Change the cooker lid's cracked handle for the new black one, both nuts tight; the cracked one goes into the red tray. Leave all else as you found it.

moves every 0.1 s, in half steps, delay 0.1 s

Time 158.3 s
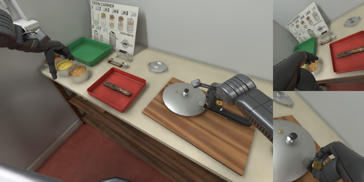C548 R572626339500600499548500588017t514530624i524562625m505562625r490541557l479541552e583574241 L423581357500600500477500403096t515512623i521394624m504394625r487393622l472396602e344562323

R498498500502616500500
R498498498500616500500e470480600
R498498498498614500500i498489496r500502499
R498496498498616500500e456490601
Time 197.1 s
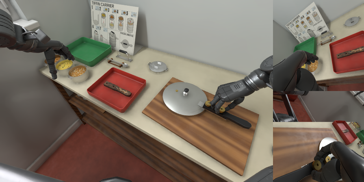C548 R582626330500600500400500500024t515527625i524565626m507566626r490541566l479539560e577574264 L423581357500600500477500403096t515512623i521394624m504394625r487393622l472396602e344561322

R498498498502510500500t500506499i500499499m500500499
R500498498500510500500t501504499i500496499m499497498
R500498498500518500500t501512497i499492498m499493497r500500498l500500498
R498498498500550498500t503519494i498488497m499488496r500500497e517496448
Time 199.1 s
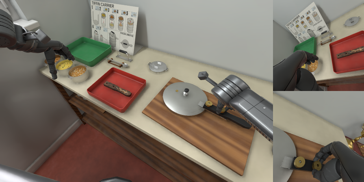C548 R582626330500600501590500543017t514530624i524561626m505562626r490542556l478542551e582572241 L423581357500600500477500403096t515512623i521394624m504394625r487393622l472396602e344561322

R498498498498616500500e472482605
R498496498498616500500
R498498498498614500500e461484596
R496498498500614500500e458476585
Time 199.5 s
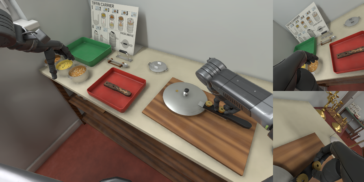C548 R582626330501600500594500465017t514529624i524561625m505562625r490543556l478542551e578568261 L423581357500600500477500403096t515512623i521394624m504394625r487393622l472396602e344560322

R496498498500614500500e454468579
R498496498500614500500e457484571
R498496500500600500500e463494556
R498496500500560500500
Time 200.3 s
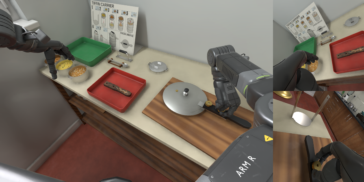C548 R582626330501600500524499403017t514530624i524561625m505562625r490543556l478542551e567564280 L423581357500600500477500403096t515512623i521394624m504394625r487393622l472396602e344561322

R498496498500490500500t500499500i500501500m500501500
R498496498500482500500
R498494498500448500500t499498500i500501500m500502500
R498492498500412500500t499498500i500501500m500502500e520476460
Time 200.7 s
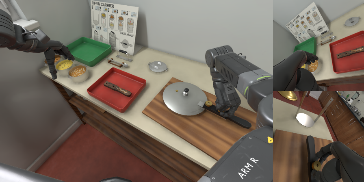C548 R582626330501600500535500406021t515528624i524563626m505563626r490543556l478542551e567563279 L423581357500600500477500403096t515512623i521394624m504394625r487393622l472396602e344561322

R498490498500392500500t499496500i500503500m500504500e527474445
R500490498500384500500t500494500i499509499m500508499r500500503l501499504e531480431
R500492498500384500500i499508499m501507499r500499504l500499503e534488420
R498498498500384500500t501498500i500505500m501504500r500498507l501498506e539512410
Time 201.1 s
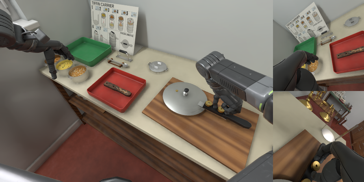C548 R582625330500600500590500456031t514523624i524569625m505570625r490542557l478541553e572559268 L423581357500600500477500403096t515512623i521394624m504394625r487393622l472396602e344560322

R498498498500386500500i500501500r500499504l500500503e540534401
R498498498500386500500r500501504l500500503e540554394
R500496498500386498500r500500502l500500502
R500498496500386498500r500500502
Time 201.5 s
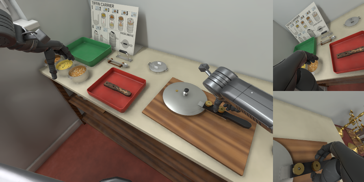C548 R581625331500600500594500534035t515522624i524572625m506572626r490542563l478540557e580564249 L423581357500600500477500403096t515512623i521394624m504394625r487393622l472396602e344561322

R500496498500390500500
R500496498500396502500r500500501l501500501
R502496500502404502500r500499501
R502498498502410502500
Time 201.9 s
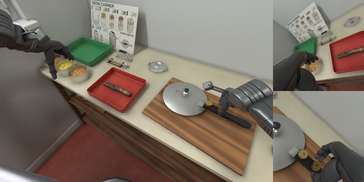C548 R581625330501600499545501589035t515522624i524572625m506572626r490541565l478540559e583573232 L423581357500600500477500403096t515512623i521394624m504394625r487393622l472396602e344561322

R500498498502414502500r500499501l500499501
R500498498500416502500
R500496500500416500500e502488524
R500496500500412500500
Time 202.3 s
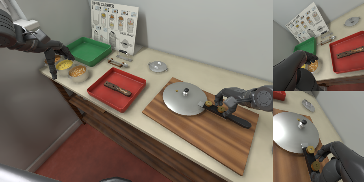C548 R582625330501600499486501599035t515522624i524572625m506572626r490540566l478539560e583575229 L424581357500600500477500403096t515512623i521394624m504394625r487393622l472396602e344561322

R500496500500404500500e498496560
R498500498500396500500
R498500500500390500500
R498500500500386500500
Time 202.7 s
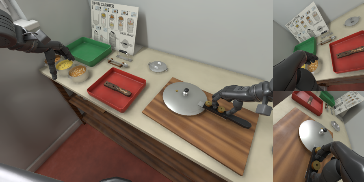C548 R582625330501600500427501569035t515522624i524572625m506572626r490540566l478539560e583574240 L424581357500600500478500403096t515512623i521394624m504394625r487393622l472396602e344561323

R496504498498384500500
R496504498498394500500
R496500498498434500500e471498575
hold
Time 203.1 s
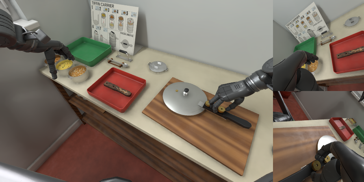C548 R582626331500600501400500502035t515522624i524572625m506572626r490540566l478539560e578574262 L423581357500600500477500403096t515512623i521394624m504394625r487393622l472396602e344561322

R500496496500494498500
hold
hold
hold
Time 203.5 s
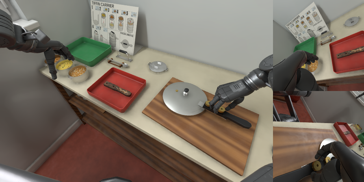C548 R582626330500600500400500495035t515522624i524572625m506572626r490540566l478539560e576573266 L423581357500600500477500403096t515512623i521394624m504394625r487393622l472396602e344561322

R498498498
R498498496500502500500t500504500i500497500m500496500
R498496496500504500500t500505500i500496500m500494500
R498496498500508500500t500505500i500496500
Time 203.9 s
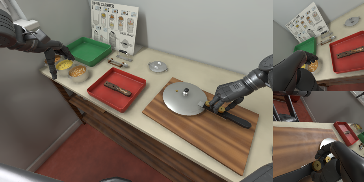C548 R582626330500600500400500496031t515524624i524571625m506570626r490540566l478539560e576573266 L423581357500600500477500403096t515512623i521394624m504394625r487393622l472396602e344561322

R498496498500510500500t500505500i500496500m500494500
R498496498500510500500t500504500i500496500m500494500
R498496498500510500500t500499500i500496500m500494500
R498496498500510500500t500499500i500495500m500499499
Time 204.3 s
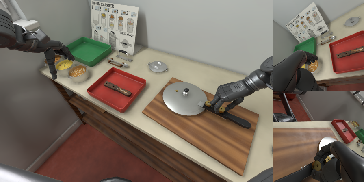C548 R582626330500600500400500503022t515528625i524565625m506564626r490540566l478539560e577573264 L424581357500600500477500403096t515512623i521394624m504394625r487393622l472396602e344561322

R498498498500510500500i500495500
R500498498500520500500i500495500
R500498498502554498500t501507498i499498499m500495498
R500498498502590498500t502515496i499495498m500491497r500501498l501501498e526496401
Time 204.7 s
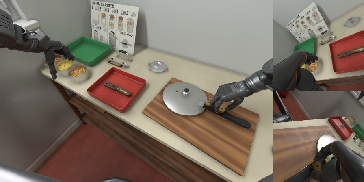C548 R581626330500600499401500515021t514526625i524562626m506564625r490540566l478539560e578574261 L423581357500600500477500403096t515512623i521394624m504394625r487393622l472396602e344561322

R500496496502610500500t502522493i498491496m499489496r500500497 Le502504504
R500496496502612502500m499488496l501501497
R498496498502608500500i498490497r500500497
R498496500502600500500t503519494m500488495r500500497l501500498
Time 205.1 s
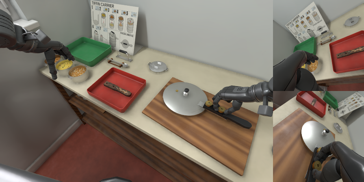C548 R582626330501600499437501577017t514530624i524562625m506563625r490540563l479540557e583574241 L423581357500600500478500403096t515512623i521394624m504394625r487393622l472396602e344561322

R498496500502594500500l500500498
R498496498502588500500r500500497l500500498
R498496498502586500500
R498496498502586500500r500501497l500501498
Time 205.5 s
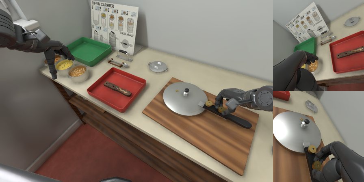C548 R582626330501600499496501600017t514530624i524561625m506562625r490540560l479540555e583576229 L423581357500600500477500403096t515512623i521394624m504394625r487393622l472396602e344561323

R498496498502588500500e503490510
R498496498500592500500
R498496500500598500500r500501498l500501498
R498496500500606500500e498474577
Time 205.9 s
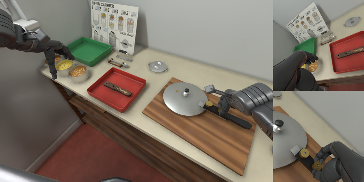C548 R582626330500600500555500584017t514529624i524561625m506562625r490541558l478541553e583575230 L424581357500600500477500403096t515512623i521394624m504394625r487393622l472396602e344561322

R498496500500612498500
R498496500500614498500r500501499
R496496500500614500500e477476609
R496496500500614500500
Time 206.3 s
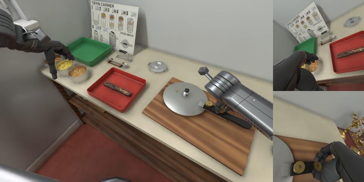C548 R582626330500600501598500522017t514529624i524561625m506562625r490542556l478542551e582570246 L424581357500600500477500403096t515512623i521394624m504394625r487393622l472396602e344561323

R496496500498616500500e466484600
R496498498498614500500e461488596
R496498498498616500500e456474585
R496496498500616500500e454474581
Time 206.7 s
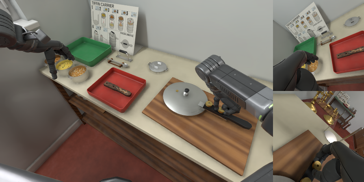C548 R582627330501600500584499446017t514529624i524561625m506562625r490542556l478542551e576567265 L424581357500600500477500403096t515512623i521394624m504394625r487393622l472396602e344561322

R496496500500616502500e457486569
R496496500500598502500
R496496500500556500500
hold
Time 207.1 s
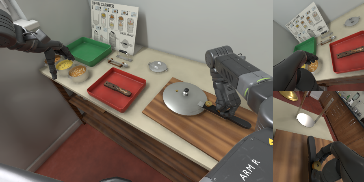C548 R582626330501600499527499404017t514529624i524561625m506562625r490542556l478542551e568565279 L423581357500600500477500403096t515512623i521394624m504394625r487393622l472396602e344561322

Rt503518495i499492497r499501500
Rt502513496i499494498m500491496
Rt502511497i499495498m500492497r500501500
R498496498500498502500t500505499i499498499m500497499r501500500
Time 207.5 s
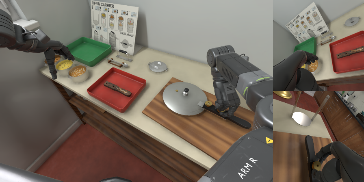C548 R582626330501600500524499403018t515529624i524562625m506562625r490543556l478542551e567565280 L423581357500600500477500403096t515512623i521394624m504394625r487393622l472396602e344561322

R498496498500494500500t499500500i499500500m499500500
R498496498502490500500t499499500i500501500m500501500r500499500
R498496498502486500500t500499500i500501500m500502500
R498494498500456500500t500498500i500502500m500502500
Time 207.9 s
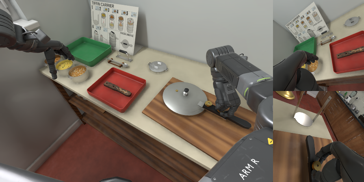C548 R582626330501600500529500404021t515528624i524563625m506564626r490542556l478542551e568565279 L423581357500600500477500403096t515512623i521394624m504394625r487393622l472396602e344561322

R498492500500418500500t500496500i500505500m500505500e515476470
R498490498500394500500t500493500i500509500m500508500r500500503l500500503e525470447
R498490496500386500500t500496500m500506500r500499504l500499504e530480435
R500492496500386498500i500504500r500498507l501497504e535494424
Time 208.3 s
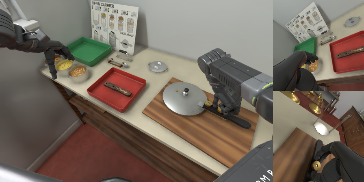C548 R581625330500600500576500435033t514523624i524570625m506571626r490542558l478542553e571561272 L423581357500600500477500403096t515512623i521394624m504394625r487393622l472396602e344561322

R500496498500384498500l501498504e536502414
R498498500498384500500i500499500r500499505l500500503e537522408
R498498498498386500500r500500502l500500503
R500498498500386500500r500500502
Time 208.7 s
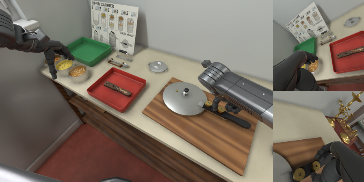C548 R581625330500600499599500510035t514522624i524572625m506572626r490540564l478540557e578562256 L423581357500600500477500403096t515512623i521394624m504394625r487393622l472396602e344561322

R500498498500386500500
R500496498500388500500l501500501
R500496498502396502500
R500496498502402502500
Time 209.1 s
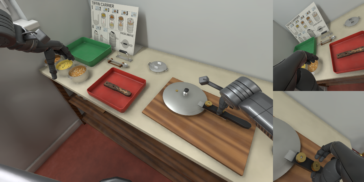C548 R581625330501600499563500578035t514522624i524572625m506572626r490540566l479539559e583570236 L423581357500600500477500403096t515512623i521394624m504394625r487393622l472396602e344561322

R500498498502408502500
R502498500500414502500
R502496500500416502500
R500496500500414500500
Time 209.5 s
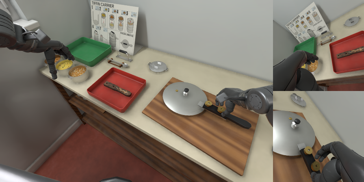C548 R581625330501600499504501600035t514522624i524572625m506572626r490540566l479539559e583575228 L424581357500600500477500403096t515512623i521394624m504394625r487393622l472396602e344561322

R500496500500414500500
R500496498500408500500
R498496498500400500500e497502573
R496500498500392500500
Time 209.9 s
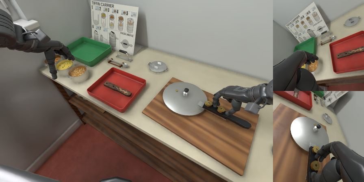C548 R582625330501600499445501583035t514522624i524572625m506572626r490540566l479539559e583573235 L424581357500600500477500403096t515512623i521394624m504394625r487393622l472396602e344561323

R496504500500386502500
R498502500500384502500
R498504498500388500500
R496502498498424498500
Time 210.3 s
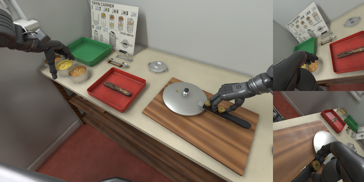C548 R582626330500600501402500520035t514522624i524572625m506572626r490540566l479539559e580574255 L424581357500600500477500403096t515512623i521394624m504394625r487393622l472396602e344562323

R496500498498466498500
R500498496
hold
hold
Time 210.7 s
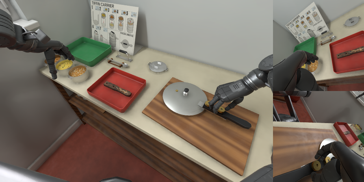C548 R582626330500600500400500496035t514522624i524572625m506572626r490540566l479539559e577575265 L423581357500600500477500403096t515512623i521394624m504394625r487393622l472396602e344562323

hold
hold
hold
R498498498
hold
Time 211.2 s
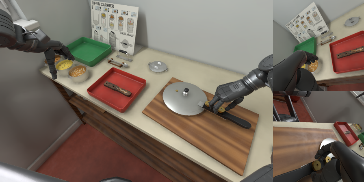C548 R582627330501600500400501496035t514522624i524572625m506572626r490540566l479539559e577575265 L423581357500600500477500403096t515512623i521394624m504394625r487393622l472396602e344562323

hold
R498498498500504500500t501505500i500495500m500494500
R498496498500508500500e499492494
R498496496500510500500i500495500m500494500
R498496496500510500500t500504500i500494500m500494500
R498500496500510500500t500504500i500495500m500494500
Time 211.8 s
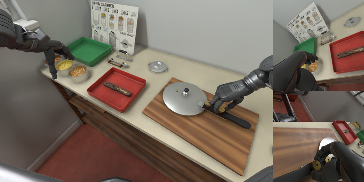C548 R581626330500600500400500500025t515526624i524567625m506566626r490540566l479539559e577574264 L424581357500600500477500403096t515512623i521394624m504394625r487393622l472396602e344561322

R498496498500510500500t500504500i500494500m500494499
R498496498500510500500t500499500m500499499
R500498498500518500500t500508498i499496499m500495498r500500499l500500499
R500498498502550500500t501517495i498493497m500491496r500500497l500500497
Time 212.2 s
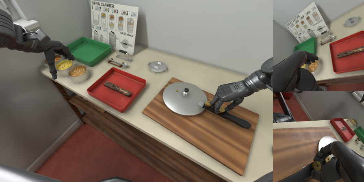C548 R581626330500600500400500507021t515527625i524562626m506563626r490540566l479539559e578574262 L423581357500600500477500403096t515512623i521394624m504394625r487393622l472396602e344561322

R500498498502586498500t502523492i498490496m499488495
R500496498502608500500r500500497
R500496498502612500500t504520493r500500497l501500498
R498496500502608500500l501501498
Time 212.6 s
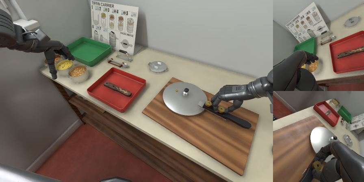C548 R581627330501600499416501555017t514530624i524562625m506563626r490540563l479539557e582575247 L423581357500600500477500403096t515512623i521394624m504394625r487393622l472396602e344561322

R498496500502602500500t504519494r500500497l501501498
R498496498502594500500r500500497l500500498
R498496498502588500500
R498496498502586500500r500501498l500500498
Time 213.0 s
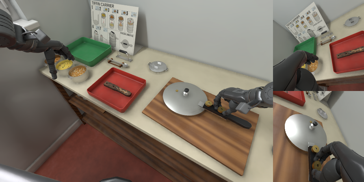C548 R582627330501600499473501596017t515530624i524562625m505562625r491540560l479540554e583577231 L423581357500600500477500403096t515512623i521394624m504394625r487393622l472396602e344561322

R496496498502586500500e501496492
R498494500502588500500
R498496500500590500500r499501499l500501499
R498496500500598500500e501482552
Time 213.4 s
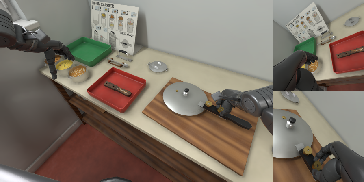C548 R581627330500600500531500595017t515530624i524562625m505562625r491541558l479540552e583576228 L424581357500600500477500403096t515512623i521394624m504394625r487393622l472396602e344561322

R498496500500606500500
R498496500500612498500r500501499l500501499
R498496500500614498500e486474604
R498496500500614500500
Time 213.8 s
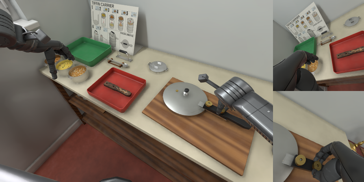C548 R582627330500600500586500551017t515530624i524562625m505562625r490542557l478541551e582573241 L424581357500600500477500403096t515512623i521394624m504394625r487393622l472396602e344561322

R498494498500614500500
R496496498498616500500e468490600
R496496498498614500500e461478594
R494496499498614500500e454460587
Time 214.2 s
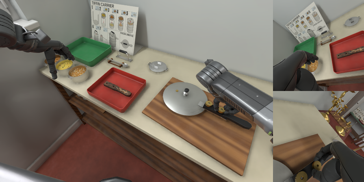C548 R582627330500600501597500474017t515530624i524562625m505562625r490542556l478542551e578570260 L424581357500600500477500403096t515512623i521394624m504394625r487393622l472396602e344561323

R496496498498616500500e452464581
R496496500500614500500e457484571
R498494500500602500500e465498554
R498494500500560502500
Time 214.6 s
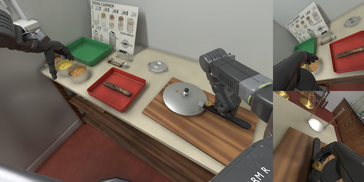C548 R581627330501600500549499413017t515530624i524562625m505562625r490542556l478542551e569564276 L423581357500600500478500403096t515512623i521394624m504394625r487393622l472396602e344561323

hold
hold
hold
hold
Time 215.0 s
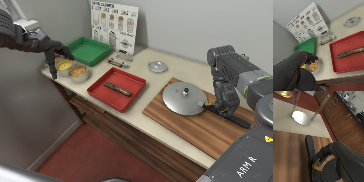C548 R581627330500600500524500403017t515530624i524562625m505562625r490542556l478542551e567564280 L424581357500600500477500403096t515512623i521394624m504394625r487393622l472396602e344561322

hold
hold
R498492498
hold
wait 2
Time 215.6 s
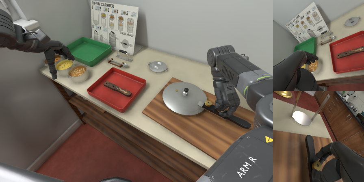C548 R581626330500600500524500403017t515530624i524562625m505562625r490542556l478542551e567564280 L423581357500600500477500403096t515512623i521394624m504394625r487393622l472396602e344561322

R500494496502498498500t501513497i499493498m500493498r500501500
R500494496500494498500t500503499i500498499m500498499r500501500
R498494498500490500500t500499500i500501500m500501500r500499500
R498494498500482500500i500502500m500502500r500499500
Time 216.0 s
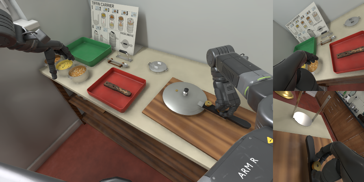C548 R581626330501600500527500404019t515528624i524562625m505563626r490543556l478542551e567564279 L423581357500600500477500403096t515512623i521394624m504394625r487393622l472396602e344561322

R498492498500450500500t500499500i500502500m500502500
R498492498500412500500t500498500i500502500m500502500e519478464
R498490498500390500500t500494500i500507500m500507500r500499502l500499501e528474443
R500490498500386500500i499507500r500498503l501497503e531478429
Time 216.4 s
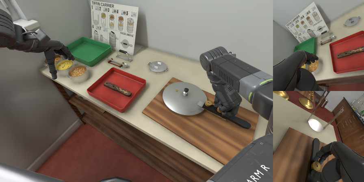C548 R581625330500600500565500424024t515526624i524565625m505565626r490542556l478542551e570562275 L423581357500600500477500403096t515512623i521394624m504394625r487393622l472396602e344561322

R500494498500386500500t500497500m501505499r500499506l501498505
R498496498500384500500l500499503
R498498498500386500500i500501500r500500503l500500502
R498498498500384500500r500500502l500500502
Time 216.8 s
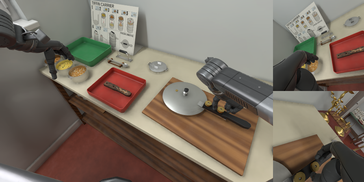C548 R581624330500600500600500494034t515522624i523571625m506571625r490540562l479539555e576560259 L423581357500600500477500403096t515512623i521394624m504394625r487393622l472396602e344561322

R498498498500384500500r500500502
R498498498500386500500r500500502l500500502
R500496498502392500500r500500502l500500502
R500496498502396500500r500500502
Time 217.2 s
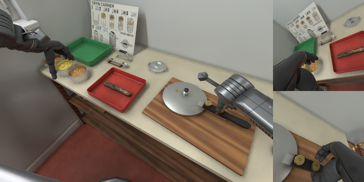C548 R581625330500600499574500568035t515522624i524572625m506572625r490540564l478539557e582568239 L423581357500600500477500403096t515512623i521394624m504394625r487393622l472396602e344561322

R502498498500404502500l500500502
R502498500500410502500
R502496500502414502500
R500496498502414502500
